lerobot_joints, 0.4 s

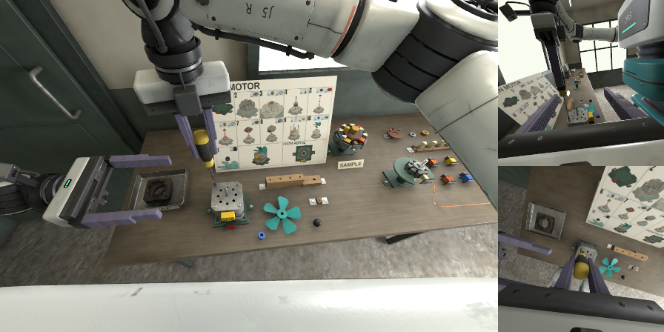R joints 99 -4 -81 79 -83 99 -111, 403 91 1060, 0 0 -100, 26 -97 0, 29. L joints 53 89 -86 116 0 57 -123, 328 177 1038, 9 -99 -6, -100 -9 0, 113. Torso joints 393. Base. Head -1 54. Camera 143 -1 1352, 59 -1 -81, -2 -100 0
{"right_j1.pos": 98.8, "right_j2.pos": -3.7, "right_j3.pos": -81.3, "right_j4.pos": 79.4, "right_j5.pos": -82.7, "right_j6.pos": 99.3, "right_j7.pos": -110.6, "right_grip.pos": 22, "left_j1.pos": 53.3, "left_j2.pos": 89.0, "left_j3.pos": -86.1, "left_j4.pos": 115.7, "left_j5.pos": 0.0, "left_j6.pos": 57.2, "left_j7.pos": -122.6, "left_grip.pos": 88, "t1.pos": 392.7, "forward.pos": 0.0, "left.pos": 0.0, "turn_left.pos": 0.0, "pan.pos": -1.0, "tilt.pos": 53.9}

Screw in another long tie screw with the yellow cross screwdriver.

{"right_j1.pos": 98.4, "right_j2.pos": -3.7, "right_j3.pos": -82.1, "right_j4.pos": 79.6, "right_j5.pos": -83.1, "right_j6.pos": 98.7, "right_j7.pos": -104.7, "right_grip.pos": 0, "left_j1.pos": 53.3, "left_j2.pos": 88.9, "left_j3.pos": -86.1, "left_j4.pos": 115.6, "left_j5.pos": 0.0, "left_j6.pos": 57.2, "left_j7.pos": -122.5, "left_grip.pos": 88, "t1.pos": 392.7, "forward.pos": 0.0, "left.pos": 0.0, "turn_left.pos": 0.0, "pan.pos": -1.0, "tilt.pos": 53.9}
